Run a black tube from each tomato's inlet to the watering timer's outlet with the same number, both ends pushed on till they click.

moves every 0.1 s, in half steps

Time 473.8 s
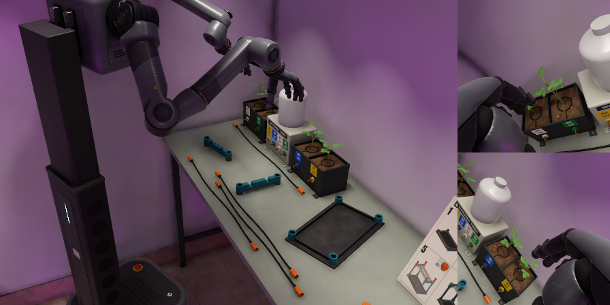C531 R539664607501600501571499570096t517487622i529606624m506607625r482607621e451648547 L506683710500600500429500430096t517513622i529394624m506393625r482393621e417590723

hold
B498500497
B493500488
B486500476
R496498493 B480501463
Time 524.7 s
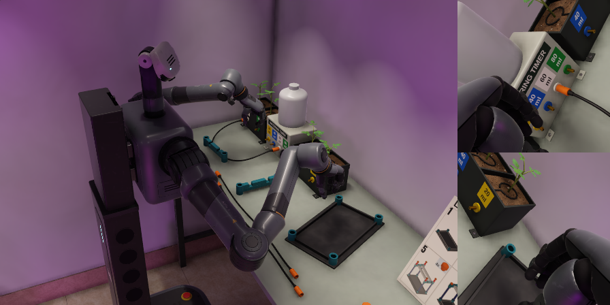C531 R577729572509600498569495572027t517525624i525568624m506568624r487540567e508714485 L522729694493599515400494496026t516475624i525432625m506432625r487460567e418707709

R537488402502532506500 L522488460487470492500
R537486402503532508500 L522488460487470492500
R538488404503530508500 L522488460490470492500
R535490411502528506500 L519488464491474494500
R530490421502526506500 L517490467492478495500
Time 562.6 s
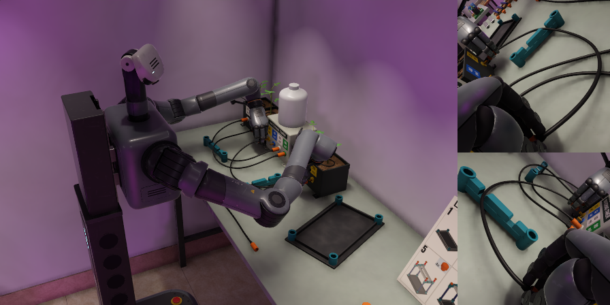C531 R562752622506600503450500587007t518538622i525560625m506561625r486543556e526711527 L528752701506600502471500596007t516466623i524444625m506441625r486457557e439715694

R516500506 L516500506
R512500504501500497500 L512500504502500499500
R512500504502498496500 L509500503502502496500
R511500502503496493500 L510498505505506492500
R513498501503494491500 L512498507505506492500
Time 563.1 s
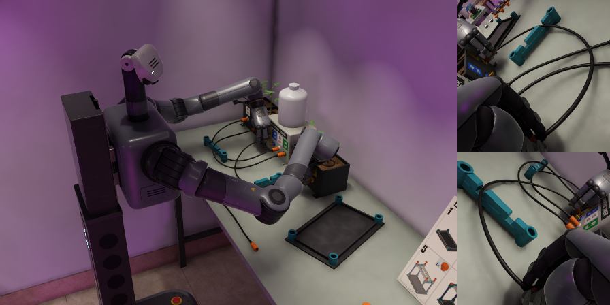C531 R565752623509600504448501585007t518538622i525560625m506561625r486543556e526710529 L531752703509600504473499596007t517466623i524443625m506441625r486457557e443714694

R516496502503494491500 L513496506505506492500
R516496506503496493500 L515496505505504492500
R514500507502496496500 L516498502503504493500
R514502507501496497500 L516500502502504496500
R516504506501498497500 L517502504501504497500
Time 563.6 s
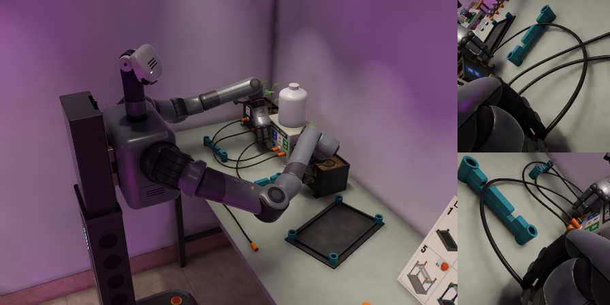C531 R566752624512599506444502583006t519539622i525561625m506560625r486543556e527710531 L532752703512599505477497597007t519465623i524442625m506442625r486457557e444713693

R518506505 L516504506
R517504504501500497500
R517502504 L513500506
L513498506
hold
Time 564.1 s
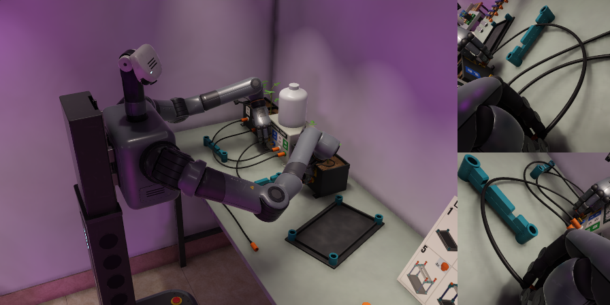C531 R566752624513599506443502582005t520539622i525561625m506560625r486543556e527710531 L532752703513599505478498598007t519465623i524442625m506441625r486457557e444713693

R516502502
hold
Rt501525489i499483494m500484492 Lt502470487i498519493
R510502501500500500500t500520492i499486495m500487494r500500501 L508500505500500500500t501475489i499515494m500513493r500500501
R502500499t498506498i500494498m500495497r500499505 L500500500t499489496i500505497m500504497r500501505
R500500500t497493501i500501499m500503499r500498508 L497500499t498503500i500496499m500496499r500501505
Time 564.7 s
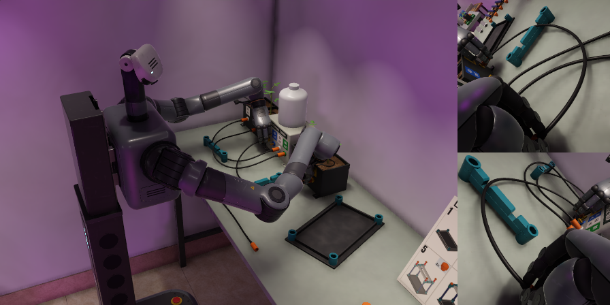C531 R566752624513599506443502582006t519539622i525562625m506561625r487542558e527710531 L532752703512599505479498598008t519465623i525441625m506441625r487458559e444713693

Rt497490501i500503499m500504499r500500507 Lt498506501i501493500m500494500r500502507
R499502498504506495500t497489502i500503500m500504500r500499505 L499500498501496494500t498507501i501494500m500494500r500501506
R492504498508512490500t499493501i500503500r500499503 L495502496503488486500r500501504
R486506497512516485500t500498500i500501500m500501500 L488504496504484481500t500502500i500499500m500499500
R484504498512518482500t500503500i500499500m500499500e485514450 L485502495504482481500t500496500i500501500m500501500
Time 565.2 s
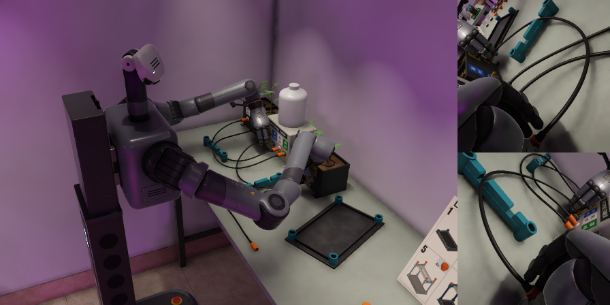C531 R565752623520597510450502586022t517528624i525566624m506565625r487540567e525713524 L532753702520598508471498596022t517472624i525434625m506434625r487460566e436717695

R484504498511516483500t500506500i500496500m500495500 L488502493504484481500t500493500i500505500m500505500
R489504498510514486500i500496500m500495500 L493504493504486481500m500505500
R493504497506510491500t500505500i500495500m500495500 L497504495501490487500t500494500i500505500m500505500
Rt500504500i500496500m500495500 Lt500494500i500505500m500505500
Rt500505500i500495500m500499500 L503500501t500499500i500505500m500501500
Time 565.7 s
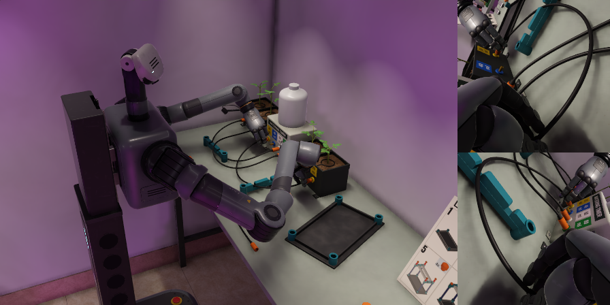C531 R563753623531594514460500591010t517534624i525560625m506560625r487540567e522715516 L530753702532594513461500592008t517465624i525441625m506439625r487460567e425723694

R503502501t500499500i500495500m500500499 Lt500500499i499506500
Rt500499499i500495500 Li499506500
Ri500495500 Li499506499
R503500501i499494500 L502502503t500496499i500504499m500502499
R503500501t501508498i500496498m500496498 L504500502t502481494i499509496m500509496r500500498
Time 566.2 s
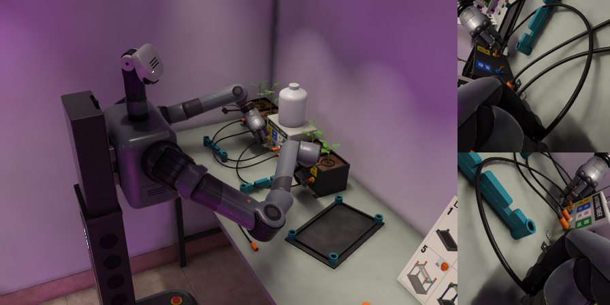C531 R563753623531594514459500591008t517533623i524554626m506561625r487540567e522715517 L530753702532594513461500592007t517466624i524446625m506440625r487460567e425722694

R506500501t502517495i499492496m500492497r500500497 L507500503t504468486i499516492m500515492r500500497
R511500502t502522493i499490495m500491496 L510500505502500499500t505462480i498520490m500518490r500500497
R518502502501500497500t503524491i499488495m500489496r500500497 L514500510r500500497
R525502503501498497500t503526489i499486494m500488495r500500497 L520502516502502499500r500500497
R534502502500496496500t503529486i499483492m500485493r500500497 L525502520503504498500m500518491r500500497
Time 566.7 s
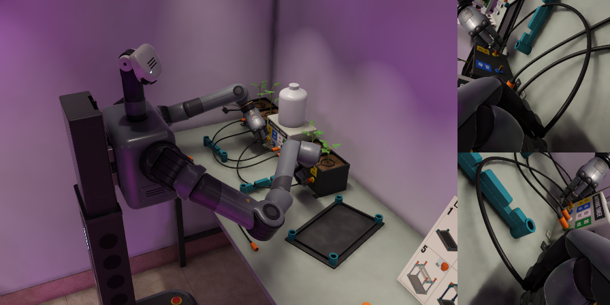C531 R564753623531594514458500591004t518537623i524554625m506560624r487540563e522715518 L530753702532594513462500592002t518462623i524446625m506441624r487460562e427722694

R542504502t504533484i498481491m500483492r500500497 L528502525r500500497
R544506502500498496500t504534482i498480490m500482491r500500497 L532504527503502498500
R545506499 L529506526r500499498
R546508501r500501498 L531508525503500498500
R545510504r500501498 L534510523
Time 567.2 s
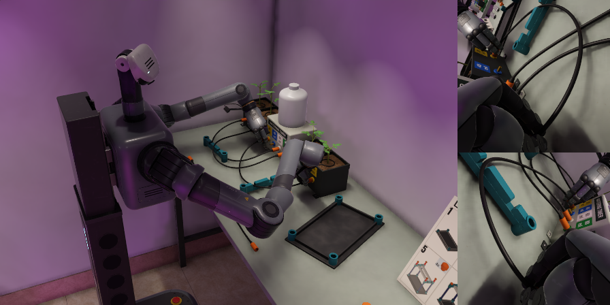C531 R565753623532593516455501589003t520540622i524556625m506561624r487540559e523715520 L532753703533594513466499594002t519460622i524444625m506439625r487459558e431721694

R545508507 L535508520t503467482r500499498
R543506508 L534506519
R543504508r500501499 L534504519
R544502505 L531502523
R545502504
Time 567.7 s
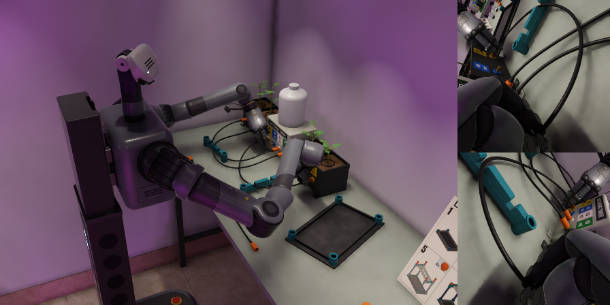C531 R566753624532593515455501589003t520540622i524556625m506561624r487542557e523715520 L532753703532594513466498594002t520460622i524444625m506439624r487458556e431721694

R545504504 L531504523
hold
R544506505 L531504523
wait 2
R535504503499502498500t502530484i498478490m500481491r500501500 L523504516t502469484i498522490m500519491r500499500
R527504501t500518492i499488495m500488495r500500503 L514502510502498499500t499481492i499512495m500512495r500500503
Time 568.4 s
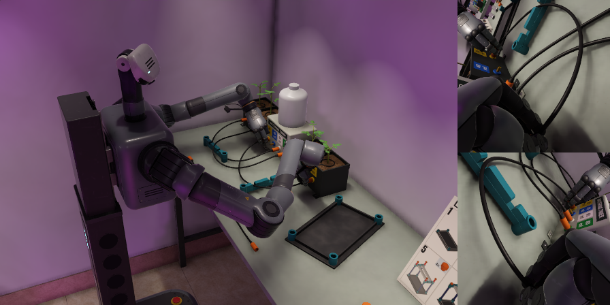C531 R566753624532593515454501589003t520540622i524556625m506561624r486543557e523714520 L532753703533594514466498594002t520460622i524444625m506439624r486458556e431721694

R517502501502502499500t497498500i500504499m500500499r500498507 L507500507500500500500t497502499i500497498m500500498r500501505
R510502501t497486501i501513500m500506500r500499507 L502500503t497513501i501488499m500493500r500503507
R504500500500502500500t496484502i501511499m500506500r500499506 L502498499t496515501i501488499m500493500r500502507
R497500499t496484501i501508499m500505500r500499504 L497496499t496515501m500494501r500500505
R491498501t499495501i500502500 L493492500t499506501i500497501m500498501
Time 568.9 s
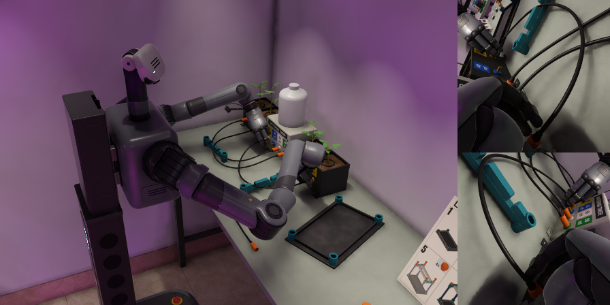C531 R566753623532593515455501589029t517524623i526569624m506569624r487540566e523715518 L532753703533594513466498594028t516476623i526431624m506431624r487460566e429721695

R491496501500498500500m500501500 L490484499t500501500r500500501
R496492500t500502500i500499500m500499500 L486468497t500498500i500501500m500501500
R497488499 L482456495498496501500t500498500
R492476495t500501500 L475460497497488502500
R487464492500502500500 L468468502494478502500
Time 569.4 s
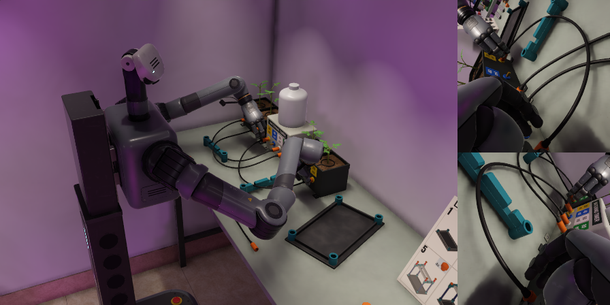C531 R564749623532593516454501589027t517525624i525568624m506568624r487540566e523714517 L526744703531594514460499592026t517475623i525432625m506432625r487460567e424720696

R488460489501508502500 L465478508494470502500
R490464488502514503500 L464484511494466502500
R496472486502520506500 L463488512492464503500
R501480487501526509500 L463488512491464501500e446500502
R503486486501528509500 L463488512493466500500
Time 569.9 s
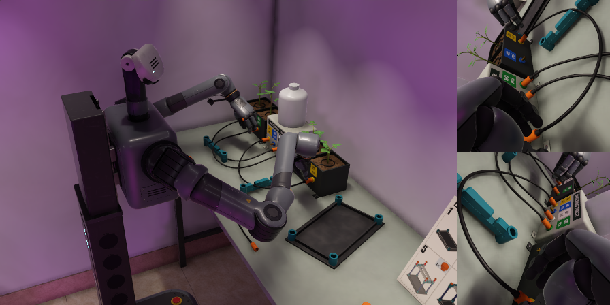C531 R563741620530595511471498596027t517525624i525568624m506568624r487540566e522712513 L516740706525595516433505574026t517474623i525432625m506432625r487460567e410721697

R503486486503528508500 L461488513494466502500
R503486486503528508500 L461488513492464503500
R503486486503528508500 L461488513492464503500
R503486486502528506500 L464488514492464503500
R503486486502530506500 L464488514492466503500
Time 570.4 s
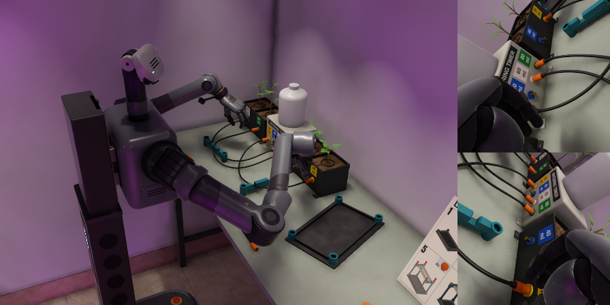C531 R563738616526596506494495600027t517525624i525568624m506568624r487540566e521712509 L506737710518597516414508550026t517474623i525432625m506432625r487460567e397721695

R503486486503530508500 L461488513494466502500
R503486486501528509500 L461488513494464502500
R503486486501528509500 L461486513492464503500
R504486488503528508500 L462486515492464503500
R503488486503528508500 L464488514494464502500
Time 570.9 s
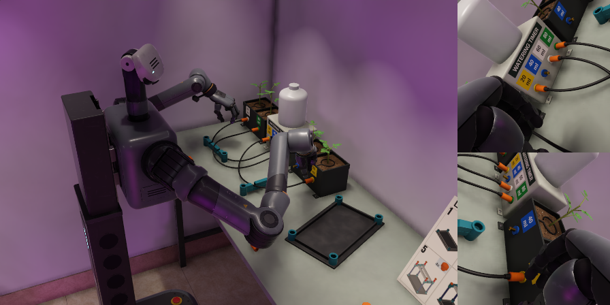C531 R564734612518598502525493597027t517525624i525568624m506568624r487540566e520713507 L494733714510598514401508514026t517474623i525432625m506432625r487460567e388722692

R503486486502528506500 L464488514494466502500
R503486486500530507500 L462488515492466503500
R503486486501528509500 L462488515492464503500
R503486486503528508500 L462488515494464502500
R503486486503528508500 L461488513494464502500
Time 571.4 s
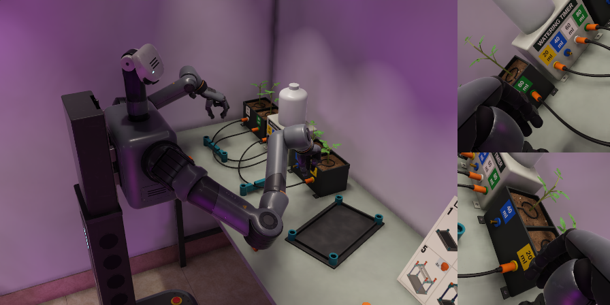C531 R564730608511599500550495586027t517525624i525568624m506568624r487540566e519713506 L484730718505599510402507481026t517474623i525432625m506432625r487460567e381723688

R503486486502528506500 L461486513492464503500
R503486486500528507500 L462488515492466503500
R503486486501528509500 L462488515492466503500
R501486487503528508500 L462488515492464503500
R501488487502524506500 L465488513494468502500
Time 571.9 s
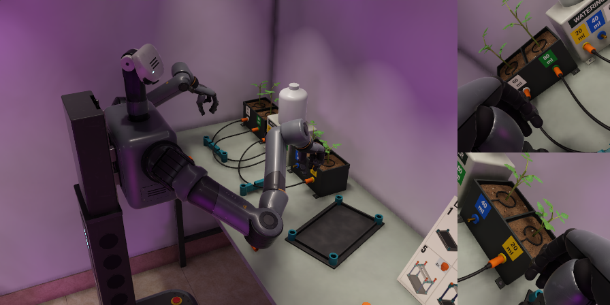C531 R565727604504600500570497572027t517525624i525568624m506568624r487540566e519713507 L474727722502600503412503452026t517474623i525432625m506432625r487460567e377724685

R502492489500520504500 L469490511494472502500
R503494493500514504500 L477492508497480502500
R502496496499510503500 L485494507498486501500
R501498497e503492498 L493498504
hold
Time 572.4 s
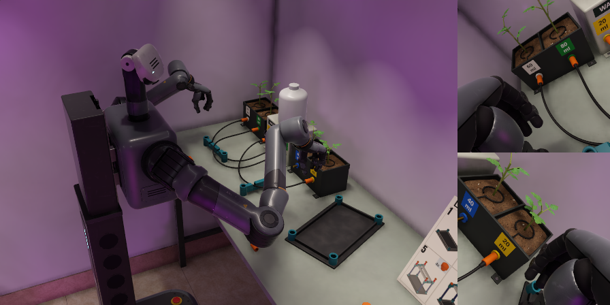C531 R565725603501600500578500563027t517525624i525568624m506568624r487540566e520712507 L469725724501600500422501438026t517474623i525432625m506432625r487460567e376724684

hold
hold
B497500499
B489500494
B477500488
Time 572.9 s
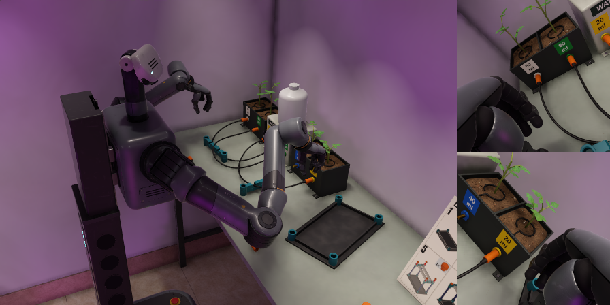C531 R563726600500600499579500562027t517525624i525568624m506568624r487540566e518712506 L468726722500600500421500439026t517474623i525432625m506432625r487460567e375724684

L495496496500500500500 B465501481
R492494495502500499500 B455501476
R495496496 B447501473
R498498497 B441501471
B437502468
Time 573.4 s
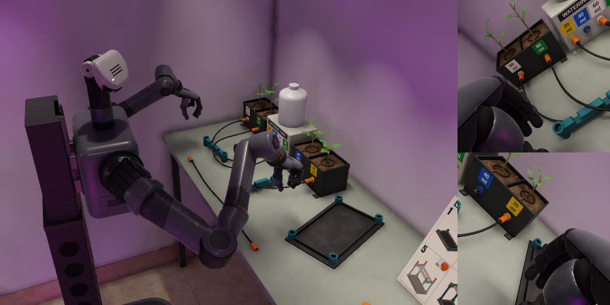C531 R539726575500600500584500554027t517525624i525568624m506568624r487540566e488712487 L456725706500600500416500446026t517474623i525432625m506432625r487460567e361724678

L499498498 B435502466
B436502468
B440502471
B446501473
B454501477
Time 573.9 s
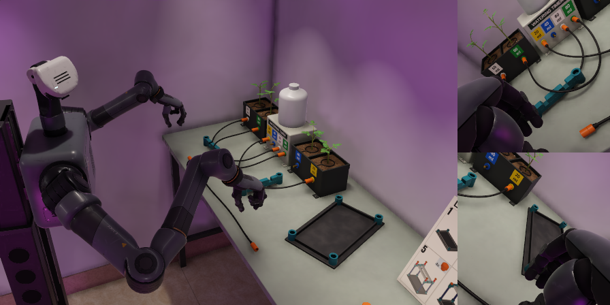C531 R508725549501600500590499544027t517525624i525568624m506568624r487540566e446712467 L440725688500600500410500457026t517474623i525432625m506432625r487460567e343724672

B464501482
R505502504 L501502502 B474501486
B486500494
L504504502
hold
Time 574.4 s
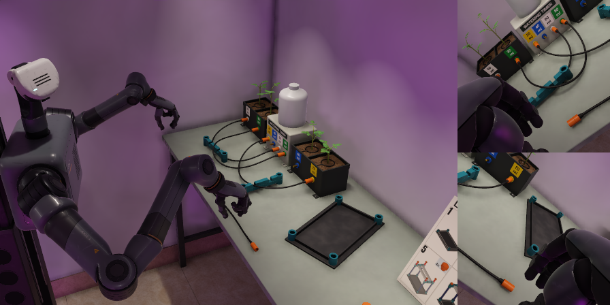C531 R498725542501600500591499541027t517525624i525568624m506568624r487540566e430712462 L435725684500600500408501460026t517474623i525432625m506432625r487460567e336724670

hold
R499500498
hold
hold
hold
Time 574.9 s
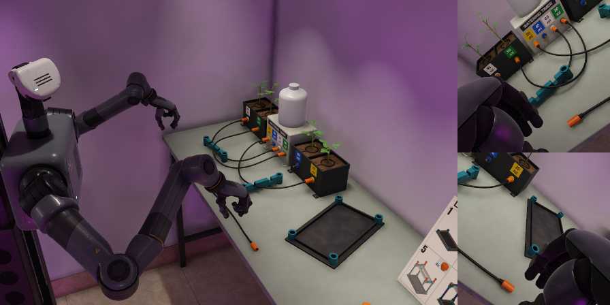C531 R498725543501600500591499541027t517525624i525568624m506568624r487540566e431712462 L435725684500600500409500460026t517474623i525432625m506432625r487460567e336724670

hold
hold
hold
R513510501 L513510501
R528524503 L531524504
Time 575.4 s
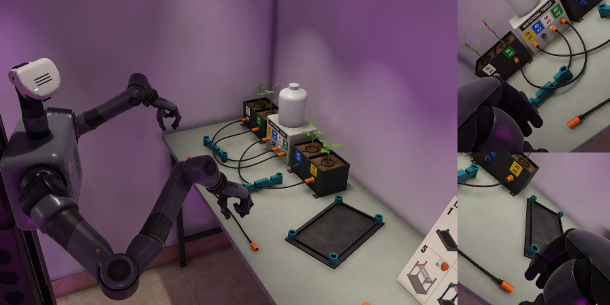C531 R500727543501600500591500541027t517525624i525568624m506568624r487540566e431712462 L437727684500600500408500460026t517474623i525432625m506432625r487460567e337724670

R547538506 L549538506
R559546507 L560546509
R559546507500502500500 L563546509
R555542507 L558542508
R541532504 L543532503
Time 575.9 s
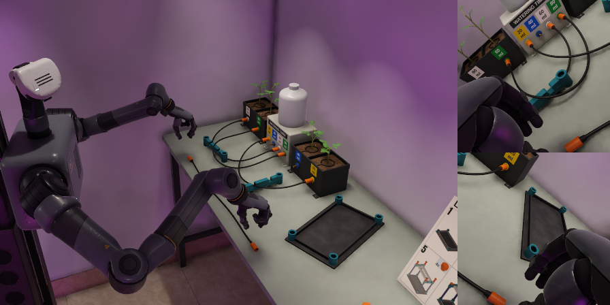C531 R515738545500600500592500540027t517525624i525568624m506568624r487540566e434714469 L453738686499600500408499460026t517474623i525432625m506432625r487460567e346724672

R527522501 L528522503
R513510501 L514512500
hold
hold
hold
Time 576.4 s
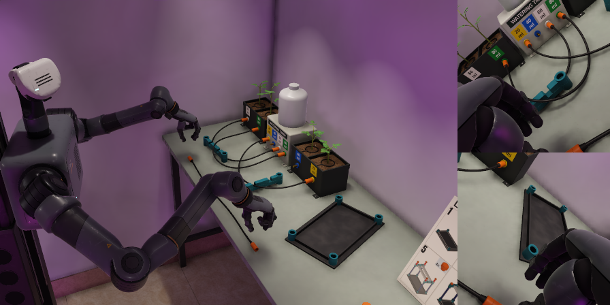C531 R518740545500600500592500540027t517525624i525568624m506568624r487540566e435715471 L456740686500600500408500460026t517474623i525432625m506432625r487460567e349724673

R498514504 L501514494
R495532510 L504530488
R492550517500498500500 L506548484
R491558523 L507558481
R490558521 L507558481
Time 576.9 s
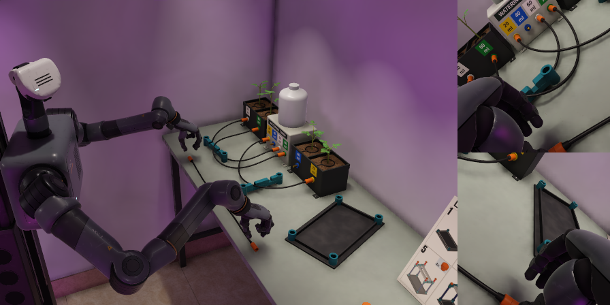C531 R516751549500600500591500541027t517525624i525568624m506568624r487540566e434719473 L457751683500600500409500460026t517474623i525432625m506432625r487460567e348727670

R491550515 L505552485
R495544508 L502542492
R498536504500498500500 L501536494
R497530502 L501532497
R498526501 L499526498
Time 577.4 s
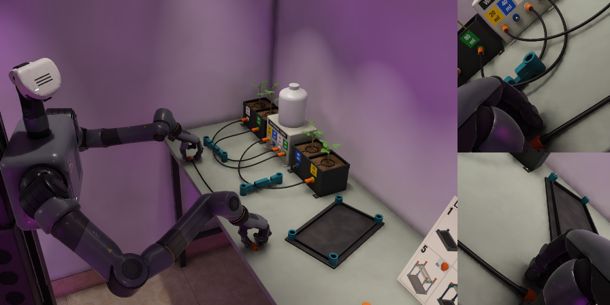C531 R515762551500600500591500542027t517525624i525568624m506568624r487540566e432723474 L458762681500600500409500460026t517474623i525432625m506432625r487460567e347731667

R500514500 L499514498
hold
hold
Rt500503500i500498500m500498500 Lt500498500i500502500m500503500
Rt500505500i500496500m500496500 Lt500496500i500504500m500505500
Rm500496500 L501504502i500504500m500505500
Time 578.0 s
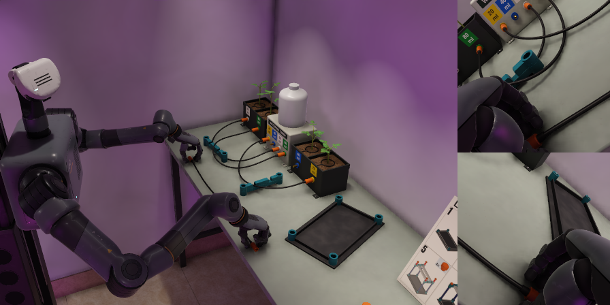C531 R515762551500600500591500542024t516526624i525566624m506566624r487540566e431724475 L458763681500600500409500460023t516473624i525434625m506435625r487460567e346731667

Rt500506499i500496500m500496500 Lt500495500i500505500m500506500
Rt501506499i500496500m500496500 Lt500495500i500505500m500506500
Ri500496500m500496500 Lt500495500i500505500m500506500
Rt500504500i500496500m500496500 Lt501494500i500505500m500506500
Rt500504500i500496500m500495500 Lt501498499i500505500m500500499
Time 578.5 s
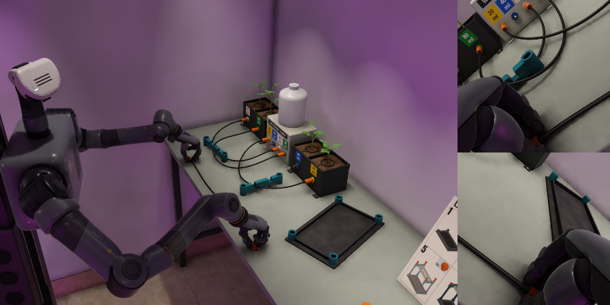C531 R515762551500600500591500542013t517532623i525561625m506561625r487540566e431724475 L458763681500600500409500460013t516471624i525441625m506442626r487460567e346731667

Rt500499500i500495500m500501500 Li500505500
Rt500498500i500495500 Li499505500
Rt501506498i500498499m500496498 Lt500493499i500502499m500504499
Rt502517495i500495497m500491497r500501498 L500504500t501483496i500505498m500508498r500500498
Rt503524492i499492496m500488496r500500497 Lt503475492i499508496m500511496r500500497
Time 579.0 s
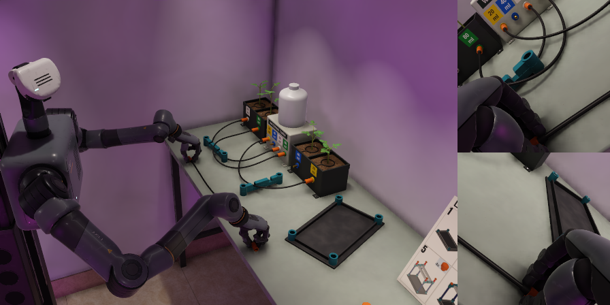C531 R515762551500600500591500542010t517533623i524558624m506559624r487540566e431724475 L458763681500600500409500460009t516469624i524445625m506442625r487460566e346731667

Rt502523492i499489496m500488495r500500497 Lt503474490i499511495m500512494r500500497
R502500499r500500497 L500502500t503475491i499512495r500500497
R500486500r500500497 L502490499r500500497
R497468502t503523492r500500497 L502476496r500500497
R489448505e508480490 L501458494500502500500r500500497
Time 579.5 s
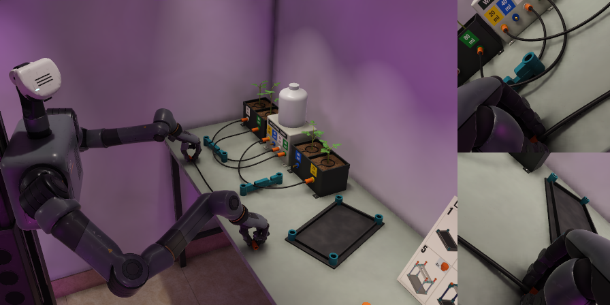C531 R515759551500600500591500542008t517534623i524558624m506559625r487540561e432723474 L458761680500600500409500460008t517468624i524444625m506442625r487460561e347731667

R476440504500498500500t503523491r500501497 L498450494
R455436501500494500500 L496442493500504500500m500513494r500499498
R438436497501490502500 L489438490500508500500
R430436495501488502500m500487494r500501498 L483430489500512500500
R425436494498488501500 L480426487500514500500r500499499
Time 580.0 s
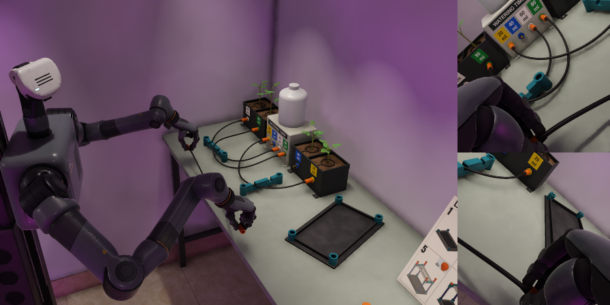C531 R502742551500600501588499547008t517534623i525558625m506559625r487541558e430719467 L456745678500600500406500465008t517468624i524444625m506442625r487459558e347726671

R423436495498488501500 L480424487500514500500
R423438495501488502500 L479428490500514500500
R430444495501490502500 L482436490500512500500r500499499
R440450496499492503500 L486448490498510501500
R457464497499494503500 L491462494499508503500
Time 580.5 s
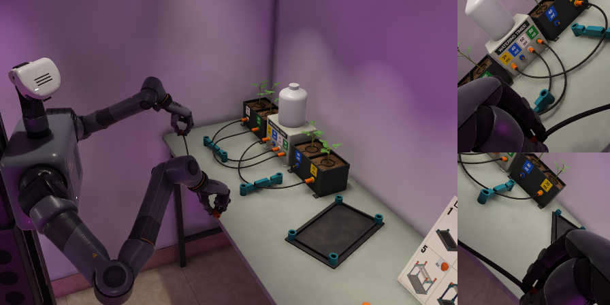C531 R482727549500600500583500556008t517534623i525558625m506559625r487542556e427715460 L451727675500600500403500477008t517468624i524444625m506442625r486457557e347722674

R472476497501494502500 L493476497501506502500
R486488500 L497488499
hold
R500500500498500501500
R500500500
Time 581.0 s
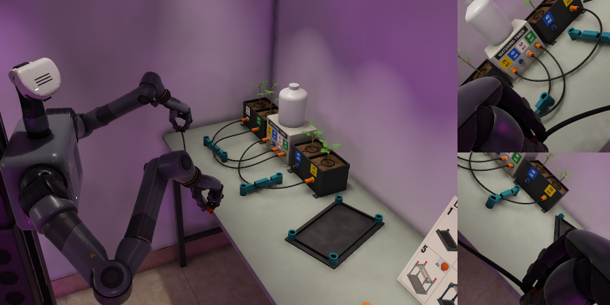C531 R479724549500600500582500558008t517534623i525558625m506559625r487542556e427714459 L450723675500600500402500479008t517468624i524444625m506442625r486457557e348721675

hold
hold
hold
B503500502
B511500506
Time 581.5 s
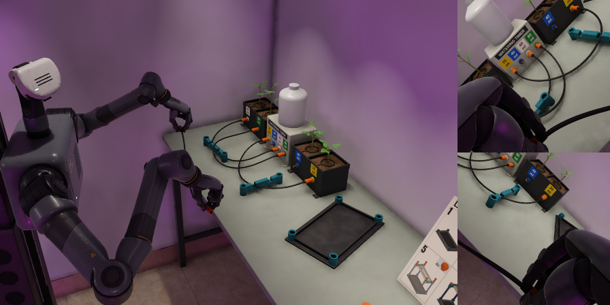C531 R479723549500600500582500558008t517534623i525558625m506559625r487542556e427714459 L450723675500600500402500479008t517468624i524444625m506442625r486457557e348721675

B523500513
B536501520
L507504503 B547501527
B554502530
R502502503 B560502532
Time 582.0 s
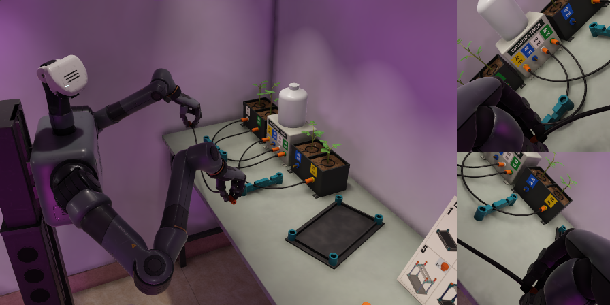C531 R499724563500600500577500564008t517534623i525558625m506559625r487542556e454714469 L461723686500600500404500472008t517468624i524444625m506442625r486457557e359721678

B563502533
B564502532
B562502531
B558502529
B551501525
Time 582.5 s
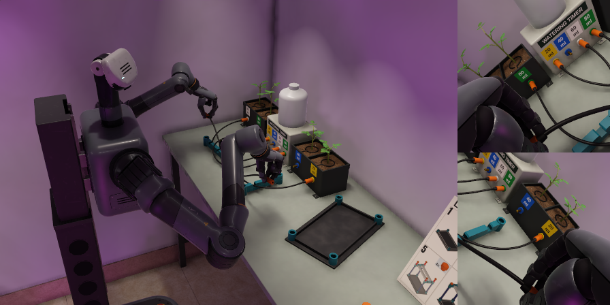C531 R530724590499600500569501573008t517534623i525558625m506559625r487542556e497714491 L477724707499600500408500460008t517468624i524444625m506442625r486457557e377721687

B541501521
B531501516
R495496496 B519501510
L496498498
hold
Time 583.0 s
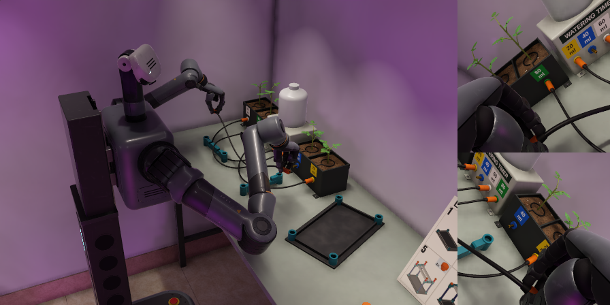C531 R542724602499600499565501576008t517534623i525558625m506559625r487542556e514714502 L483724717499600500410499456008t517468624i524444625m506442625r486457557e384721691

hold
R499498498502500499500
hold
hold
hold
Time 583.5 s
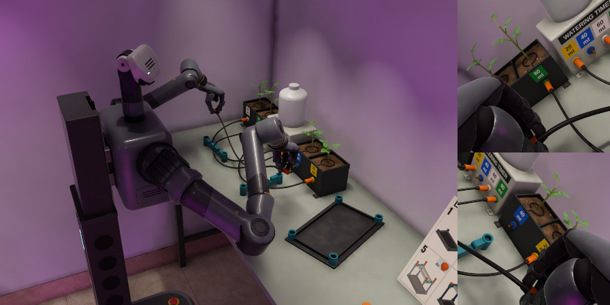C531 R542724601500600500565500576008t517534623i525558625m506559625r487542556e513714501 L483724716500600500410500456008t517468624i524444625m506442625r486457557e384721691

hold
hold
hold
R500498507500496500500 L507498496500506500500 B500500500
R499496513500490500500 L512496490500516500500
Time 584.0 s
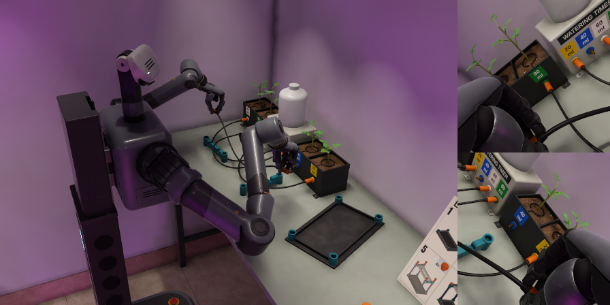C531 R541723602500600500564500577008t517534623i525558625m506559625r487542556e514714502 L483723716500600500410500457008t517468624i524444625m506442625r486457557e384720691

R499494520499484498500 L520494483502524499500
R497492525501480497500 L526492478502530499500
R498492530501476497500 L530490476502534499500
R498490534499474498500 L530492473502536499500
R498490537499472498500 L530492473502538499500
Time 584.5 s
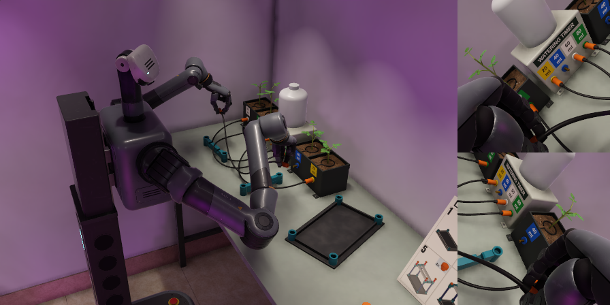C531 R541721609502600500548499588008t517534623i525558625m506559625r487542556e517713507 L490721710501600502401501485008t517468624i524444625m506442625r486457557e389719694

R496490538501470497500 L531490475502538499500
R496490538502470499500 L531490475502536499500
R497488535502472499500 L530490473502536499500
R497488535501472497500 L530490473502536499500
R498488537501472497500 L530490473500538500500
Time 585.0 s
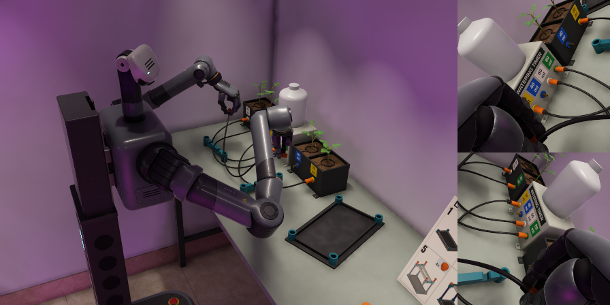C531 R540719619504600500522499598008t517534623i525558625m506559625r487542556e521710516 L499719703502600504402502520008t517468624i524444625m506442625r486457557e398716697

R498490537499472498500 L530490473500538500500
R497490535499472498500 L531490475502536499500
R497490535501472497500 L533490474502536499500
R497488535501472497500 L532490472502536499500
R498488537501472497500 L530490473502536499500
